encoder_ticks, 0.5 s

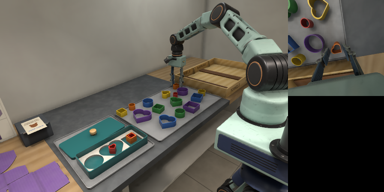R joints 41 64 29 59 -30 64 -106, 605 -296 41, -1 0 -100, 100 5 -1, 51. Torso joints 400. Base. Camera -110 632 535, 67 -60 -44, -68 -73 -6
2511,2779,2377,2722,1712,2773,846,51,400,0,0,2048

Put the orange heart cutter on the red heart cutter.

2511,2782,2376,2724,1711,2768,847,31,400,0,0,2048
